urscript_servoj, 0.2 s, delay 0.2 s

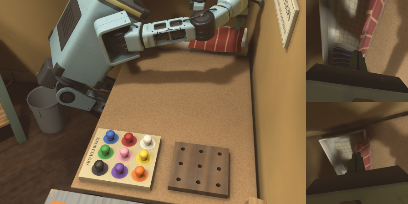R joints 136 23 -84 58 93 -104 62, 658 -206 931, 0 1 -100, -44 -90 -1, 2. L joints 140 -8 -84 69 102 -98 52, 488 -117 931, 0 -1 -100, -45 -89 1, 2. Torso joints 266. Base. Camera -130 -1428 1730, 21 71 -67, 96 -29 -1
servoj([2.3785, 0.4061, -1.4644, 1.0113, 1.6280, -1.8104, 1.0742]) # right
rq_move(250) # right
servoj([2.4406, -0.1379, -1.4587, 1.2125, 1.7791, -1.7171, 0.9156]) # left
rq_move(250) # left
set_torso([0.266])
set_base([0.000, 0.000, 0.0000])

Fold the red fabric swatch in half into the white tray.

servoj([2.3537, 0.3817, -1.4673, 0.9871, 1.6131, -1.7868, 1.0790]) # right
rq_move(242) # right
servoj([2.4069, -0.1059, -1.4697, 1.2474, 1.7569, -1.6934, 0.9037]) # left
rq_move(242) # left
